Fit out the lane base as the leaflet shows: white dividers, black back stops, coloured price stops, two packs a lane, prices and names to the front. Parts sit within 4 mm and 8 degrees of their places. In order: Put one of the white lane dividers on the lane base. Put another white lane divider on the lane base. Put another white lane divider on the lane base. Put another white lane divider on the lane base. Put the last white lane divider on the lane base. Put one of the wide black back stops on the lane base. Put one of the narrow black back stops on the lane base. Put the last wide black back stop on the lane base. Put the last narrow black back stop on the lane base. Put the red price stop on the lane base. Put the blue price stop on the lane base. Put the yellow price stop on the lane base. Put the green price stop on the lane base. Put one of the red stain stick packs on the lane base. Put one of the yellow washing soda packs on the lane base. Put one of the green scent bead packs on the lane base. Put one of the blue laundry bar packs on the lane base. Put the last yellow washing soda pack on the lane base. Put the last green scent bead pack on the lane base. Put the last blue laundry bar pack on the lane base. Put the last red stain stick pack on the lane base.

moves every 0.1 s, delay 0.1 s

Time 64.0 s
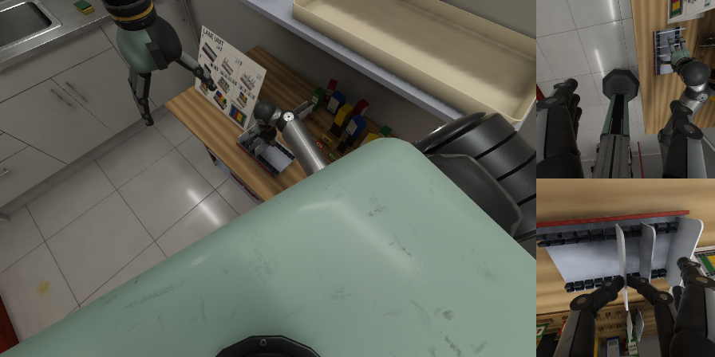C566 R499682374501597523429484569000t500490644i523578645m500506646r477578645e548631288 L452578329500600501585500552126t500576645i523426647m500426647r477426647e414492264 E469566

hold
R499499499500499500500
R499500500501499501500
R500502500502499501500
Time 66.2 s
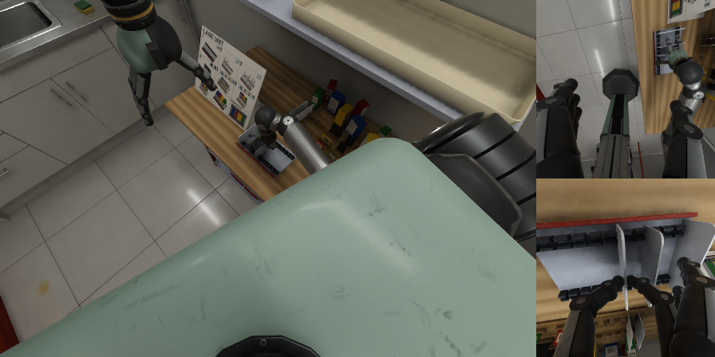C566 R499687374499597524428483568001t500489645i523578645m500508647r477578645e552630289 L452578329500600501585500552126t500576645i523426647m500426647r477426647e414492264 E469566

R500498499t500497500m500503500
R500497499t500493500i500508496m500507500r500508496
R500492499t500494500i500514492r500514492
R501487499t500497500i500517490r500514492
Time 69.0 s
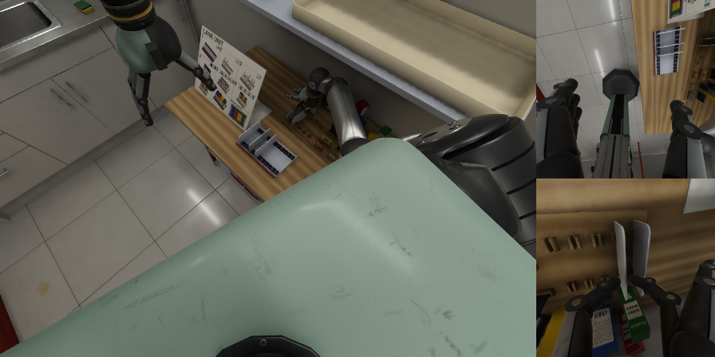C566 R544684419496595531435474571013t500484645i523601631m500515647r477599632e561617315 L452578329500600501585500552126t500576645i523426647m500426647r477426647e414492264 E469566

R499511499t500502500i500502498m500498500r500504497
R499507499t500505500m500495500
R498501500
Rt500505500m500495500
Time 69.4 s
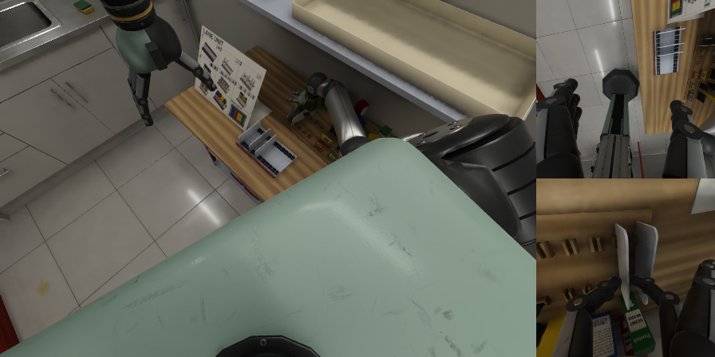C566 R544687420496595531435474571007t500487645i523600632m500511647r477602630e561617316 L452578329500600501585500552126t500576645i523426647m500426647r477426647e414492264 E469566

Rt500505500m500495500
Rt500505500m500495500
Rt500503500m500495500
Rt500503498i500502498m500494497r500499501
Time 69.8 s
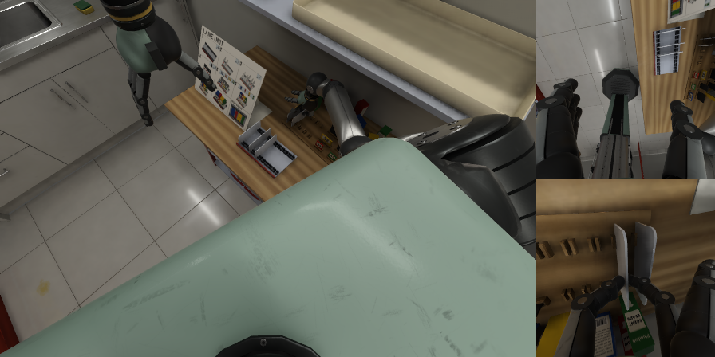C566 R544687420496595531435474571000t500490645i523600632m500508648r477603629e561617316 L452578329500600501585500552126t500576645i523426647m500426647r477426647e414492264 E469566

R500497499t500507496i500499501m500488493r500495504
R500492499t500510495i500496503m500484491r500494505
R499486498i500494505r500494505
R498485493i500493505r500494505
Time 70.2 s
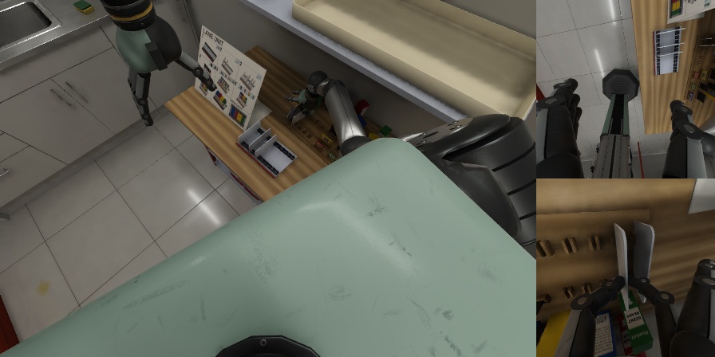C566 R544684420496595531435474571000t500491644i523596635m500507646r477597634e560617315 L452578329500600501585500552126t500576645i523426647m500426647r477426647e414492263 E469566

R496487487i500493505r500494505
R490490475499499500500r500493505
R486492463498499499500i500494503
R482495454498499499500
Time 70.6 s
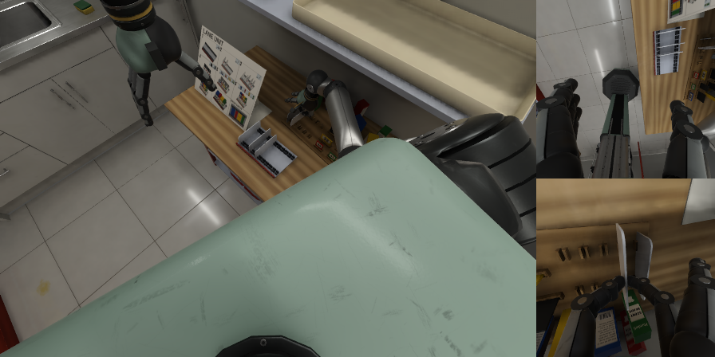C566 R540680410496595530434475571000t500491644i523589640m500507646r477590639e558623307 L452578329500600501585500552126t500576645i523426647m500426647r477426647e414492263 E469566

R480496450498499499500i500495503r500496502
R480497448498499498500i500494503r500496502
R480498448498498498500i500494503r500496502
R480498448497498499500i500496502r500495502
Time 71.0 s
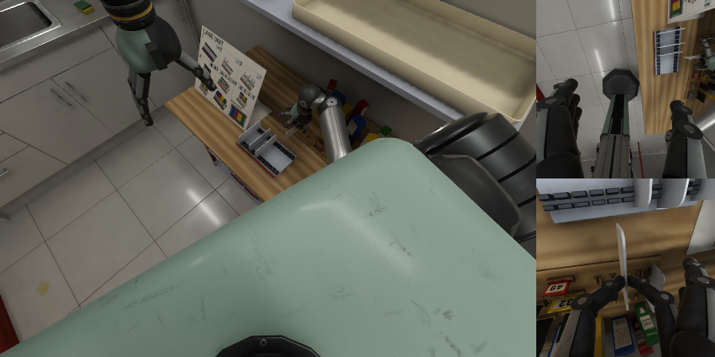C566 R532680389498596528432478570000t500491644i523581644m500507646r477585642e553630289 L452578329500600501585500552126t500576645i523426647m500426647r477426647e414492264 E469566

R480498449497499499500i500496501r500495502
R479499448498499498500i500497501r500495502
R480500449498499498500r500496502
R483501455498499499500
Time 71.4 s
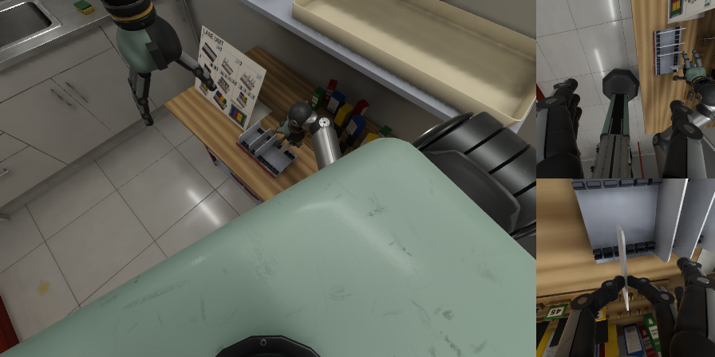C566 R523680367499597525430482569000t500491644i523578645m500507646r477579644e551634271 L452578329500600501585500552126t500576645i523426647m500426647r477426647e414492264 E469566

R486502464498499499500
R490503475
R493503485499499499500
R497502492
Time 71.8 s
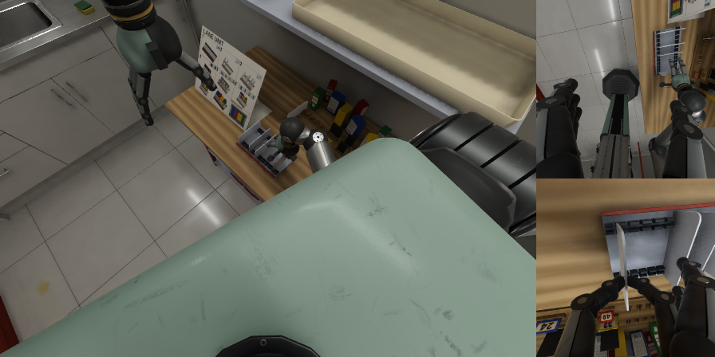C566 R519681355501597523429484568000t500491644i523578645m500507646r477578645e554634265 L452578329500600501585500552126t500576645i523426647m500426647r477426647e414492264 E469566

R499500497
hold
hold
hold
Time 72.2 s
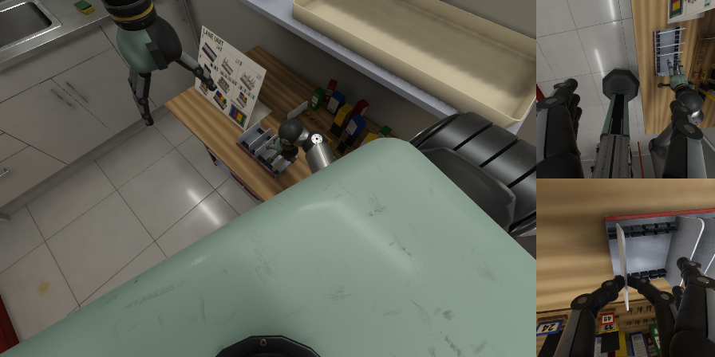C566 R518682355501597523429485568000t500491644i523578645m500507646r477578645e554634264 L452578329500600501585500552126t500576645i523426647m500426647r477426647e414492264 E469566

R500500499
R500502499501499500500
R500504499
R501504499
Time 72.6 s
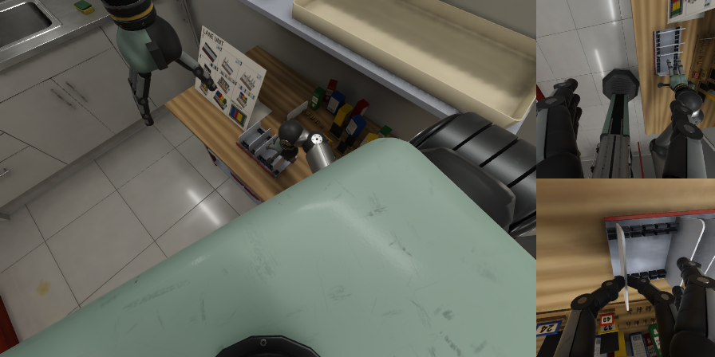C566 R518683355500597523428484568000t500491644i523578645m500507646r477578645e556633265 L452578329500600501585500552126t500576645i523426647m500426647r477426647e414492264 E469566

R501504499
R499504498
R499504498
R500503498
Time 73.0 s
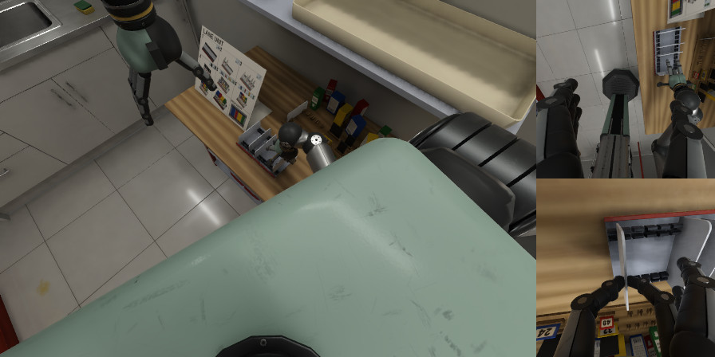C566 R518685355501597523428484568000t500491644i523578645m500507646r477578645e559633266 L452578329500600501585500552126t500576645i523426647m500426647r477426647e414492264 E469566

R500503499
R500504498
R500504498
R500503499
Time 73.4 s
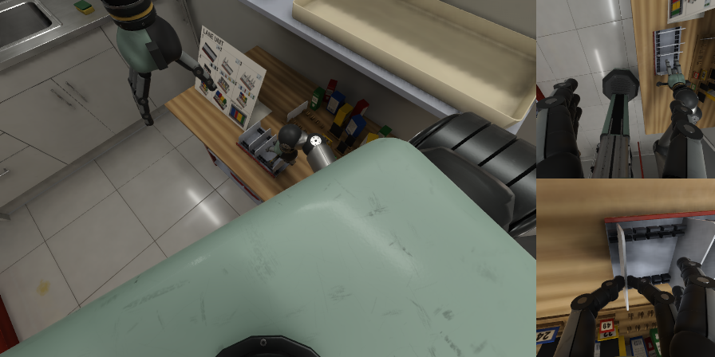C566 R518687355501597523428484568000t500491644i523578645m500506646r477578645e561633266 L452578329500600501585500552126t500576645i523426647m500426647r477426647e414492264 E469566

hold
hold
hold
R499499498t500505498m500493497
R499498498t500501500m500499500
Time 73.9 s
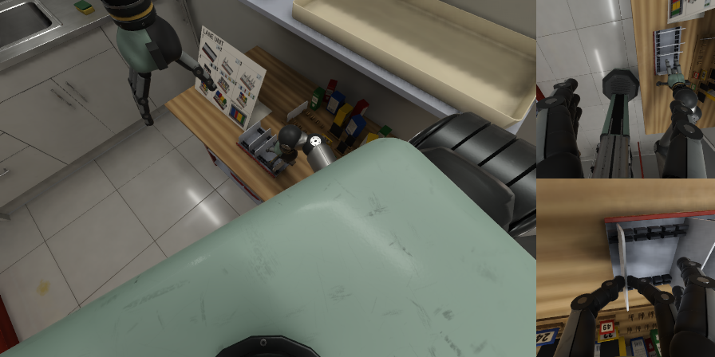C566 R518687355500597523428484568000t500491644i523578645m500507646r477578645e562633267 L452578329500600501585500552126t500576645i523426647m500426647r477426647e414492264 E469566

Rt500499500m500501500
hold
Rt500499499m500500499
Rt500498499m500501499
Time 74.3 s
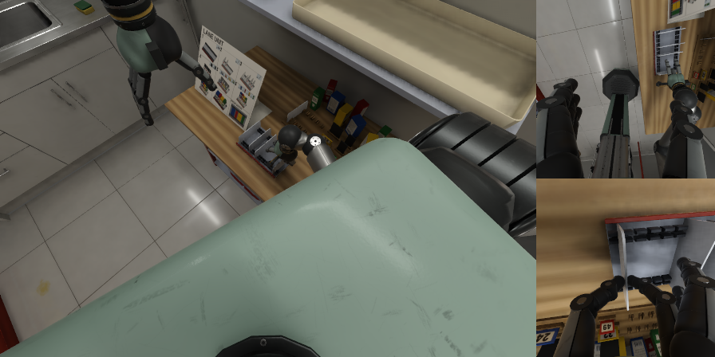C566 R518687355500597523428484568002t500489645i523578645m500509646r477578645e561633266 L452578329500600501585500552126t500576645i523426647m500426647r477426647e414492264 E469566

R500498499t500495500i500502499m500505500r500502499
R500497499t500494500i500512494m500506500r500513493
R500492499t500496501i500517491r500514492
R500487500i500514492m500502500r500514492
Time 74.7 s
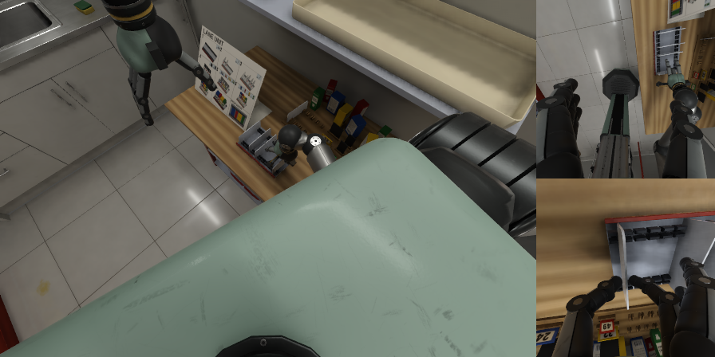C566 R518686355500597523428484568011t500485645i523588640m500514646r477587640e560633266 L452578329500600501585500552126t500576645i523426647m500426647r477426647e414492264 E469566

R500483502i500513491r500513491
R502483505i500509492r500511492
R505487516501501498500i500507494r500507494
R508491529i500503497
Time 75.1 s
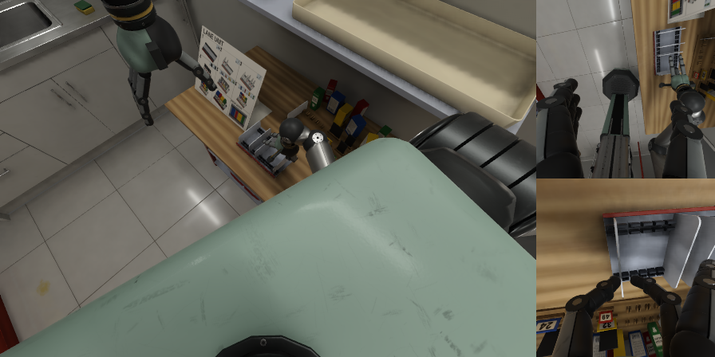C566 R519679359501597524428484568013t500484645i523599632m500514646r477601631e553634267 L452578329500600501585500552126t500576645i523426647m500426647r477426647e415492265 E469566

R511496540501502497500i500504496r500502498
R513499546501502496500
R514500548502502496500
R513500547502502497500
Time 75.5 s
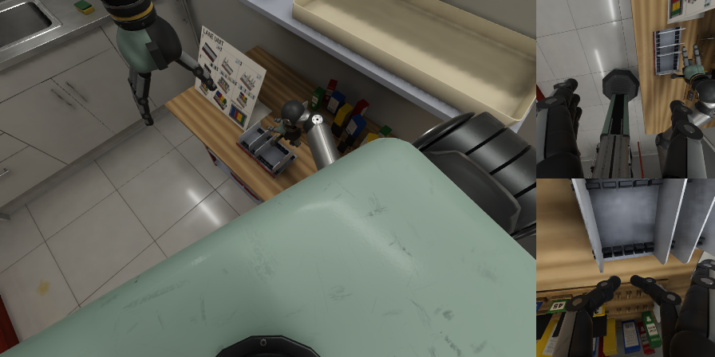C566 R525679378507597525430487570013t500484645i523599632m500514646r477602629e554632284 L452578329500600501585500552126t500576645i523426647m500426647r477426647e414492264 E469566

R513499548502502497500e513483551
R512499548502502496500
R512500548502502496500
R513500548502502497500
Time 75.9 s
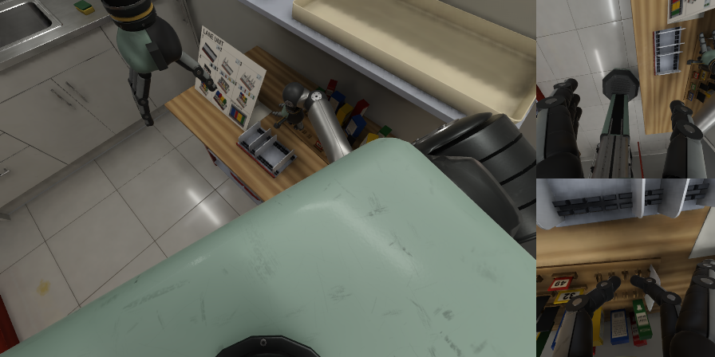C566 R530679399513596527431489572013t500484645i523599632m500514646r477602629e559624305 L452578329500600501585500552126t500576645i523426647m500426647r477426647e414492264 E469566

R513499548502502497500
R512499546502502497500
R510499539502501498500
R508500531502501498500
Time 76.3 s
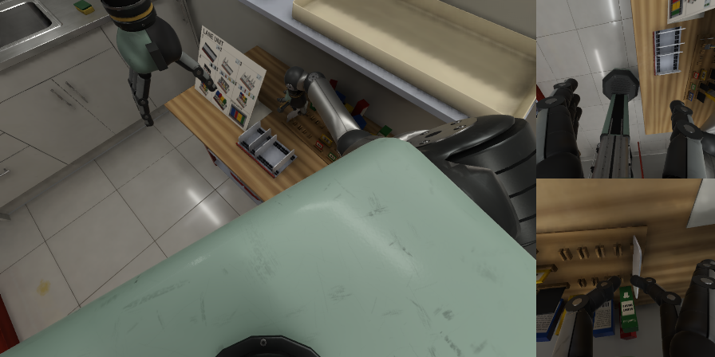C566 R536680419518594528433491574013t500484645i523599632m500514646r477602629e559612322 L452578329500600501585500552126t500576645i523426647m500426647r477426647e414492263 E469566

R505502521
R503502512502500499500
hold
R500499500
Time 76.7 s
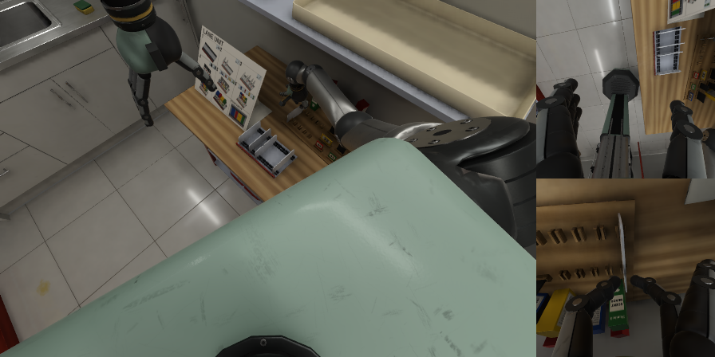C566 R538681426520594529434491574013t500484645i523599633m500514646r477602629e557607328 L452578329500600501585500552126t500576645i523426647m500426647r477426647e414492263 E469566

hold
R499498498500500500500
R499499498
R499505498
R499511498t500502500i500504497
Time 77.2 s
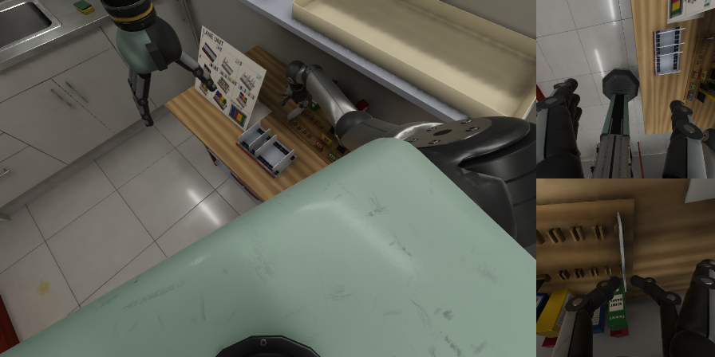C566 R538681427520594529434491574013t500484645i523599632m500514646r477602629e556607328 L452578329500600501585500552126t500576645i523426647m500426647r477426647e414492264 E469566

R499513499t500505500m500496501
R500512498t500505500
R500507498t500505500m500495500
Rt500505500m500494500
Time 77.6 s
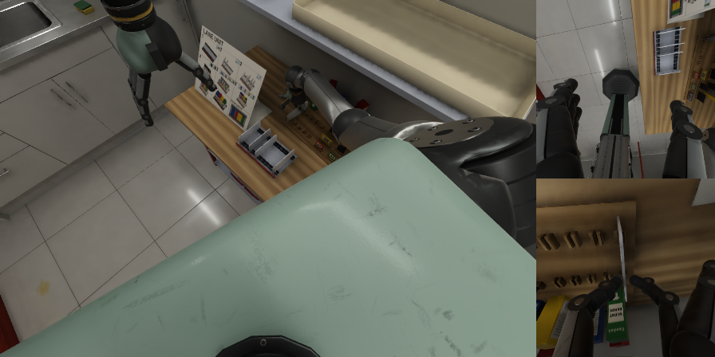C566 R538687426520594529434491574006t500488645i523602630m500511647r477602629e554606329 L452578329500600501585500552126t500576645i523426647m500426647r477426647e414492263 E469566

Rt500505500m500494500
Rt500501499m500498499
Rt500504498i500498501m500493496r500498501
R500497498t500508496i500495504m500487493r500494505
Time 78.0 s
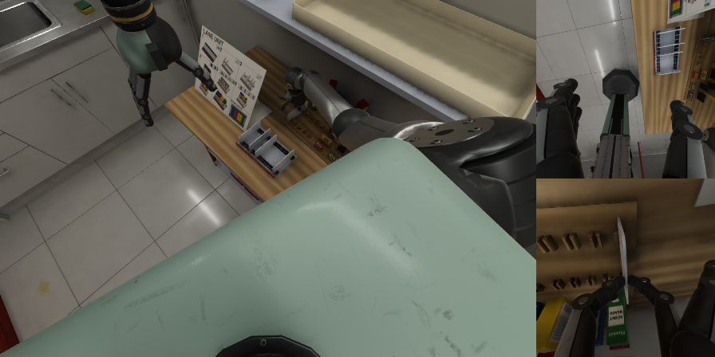C566 R538688427520594529434491574000t500490645i523602629m500508647r477602629e554606329 L452578329500600501585500552126t500576645i523426647m500426647r477426647e414492264 E469566

R500492498t500511495i500494505m500484492r500494505
R500486497i500494505m500485493r500494505
R499485493i500494505r500494505
R496487487i500493505r500493505
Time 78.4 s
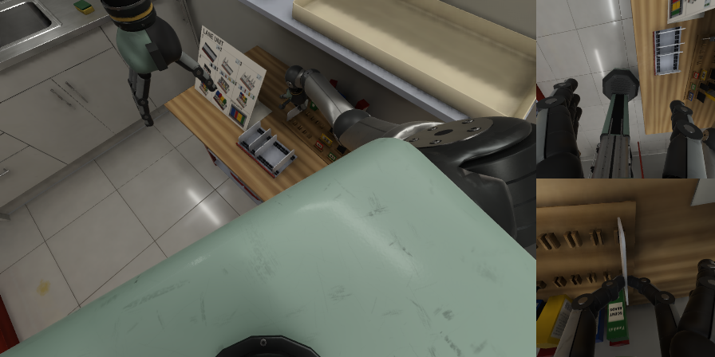C566 R538684426520593529434491574000t500492645i523596635m500507646r477596635e556607327 L452578329500600501585500552126t500576645i523426647m500426647r477426647e414492263 E469566

R491491474500499500500i500493504r500493504
R487494461499498500500i500493504r500493504
R484495453499498500500i500493504r500493504
R482495449500498500500i500493504r500493504
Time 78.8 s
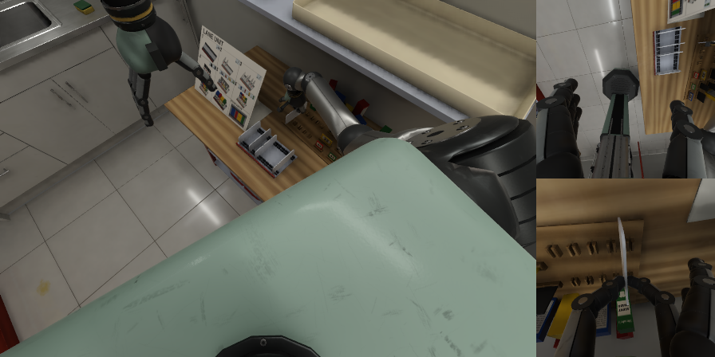C566 R534681414519594529432491573000t500492645i523587640m500507646r477587640e560617316 L452578329500600501585500552126t500576645i523426647m500426647r477426647e414492263 E469566

R480496447500498500500i500493504r500493504
R479497447500498500500i500494503r500494503
R477497448500498500500
R476498450
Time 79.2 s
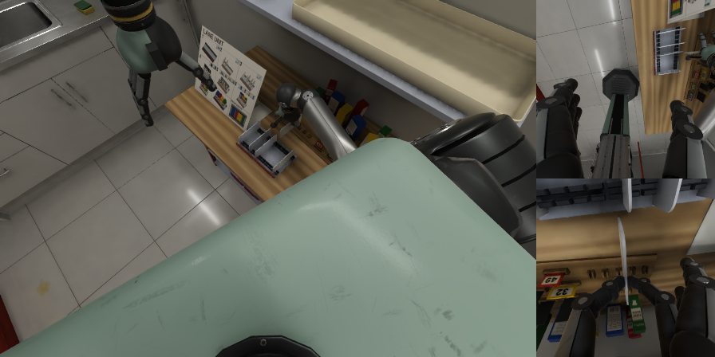C566 R525680392518593531430490571000t500492645i523580644m500507646r477580644e562626299 L452578329500600501585500552126t500576645i523426647m500426647r477426647e414492264 E469566

R475499450499499500500
R476501452499499500500
R479502457499498500500
R484502464
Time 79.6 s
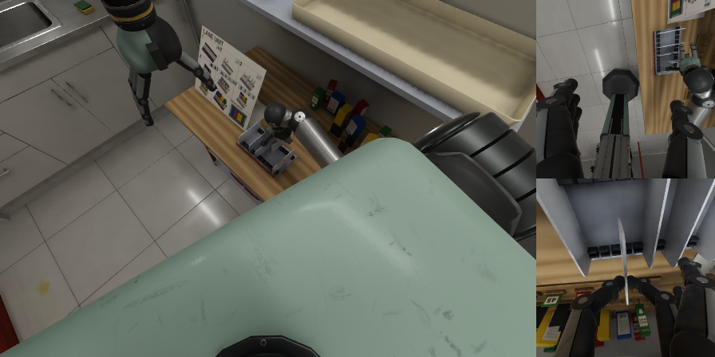C566 R515680372517594531428491569000t500492645i523579645m500507646r477579645e563630288 L452578329500600501585500552126t500576645i523426647m500426647r477426647e414492264 E469566

R489502475
R493503484
R497502492
hold
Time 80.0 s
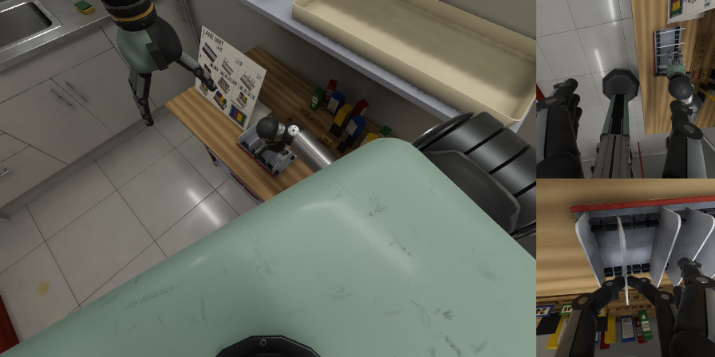C566 R510682363517594530428491568000t500492645i523579645m500507646r477579645e564630285 L452578329500600501585500552126t500576645i523426647m500426647r477426647e414492264 E469566

hold
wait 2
R500500499
R501502500501499500500
R501503500
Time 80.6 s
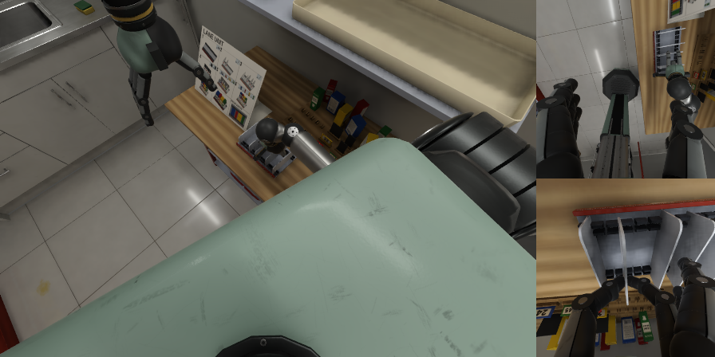C566 R511682363517594530428491568000t500492645i523579645m500507646r477579645e565630285 L452578329500600501585500552126t500576645i523426647m500426647r477426647e414492264 E469566

R501504499501500501500
R499504498
R499504498
R500503499
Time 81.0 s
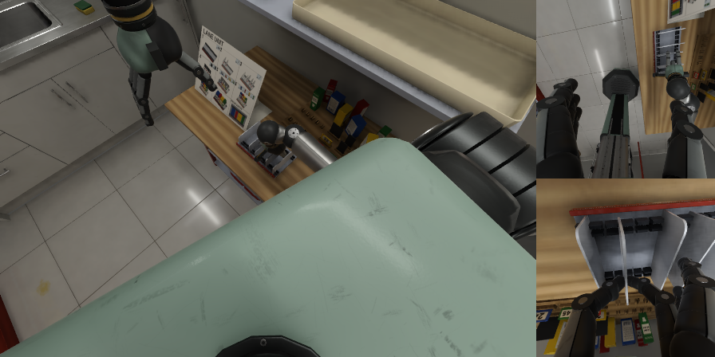C566 R511684363516594531427490568000t500492645i523579645m500507646r477579645e567629286 L452578329500600501585500552126t500576645i523426647m500426647r477426647e414492264 E469566

R500503499
R499504499
R499504499
R500504498
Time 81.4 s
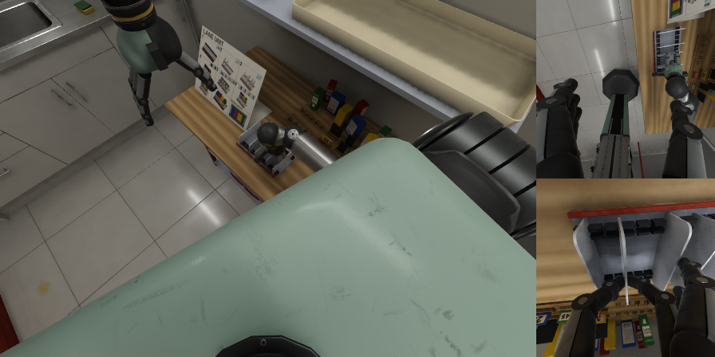C566 R511686363516594531427490568000t500492645i523579645m500507646r477579645e568629287 L452578329500600501585500552126t500576645i523426647m500426647r477426647e414492264 E469566

R500503498
hold
hold
hold
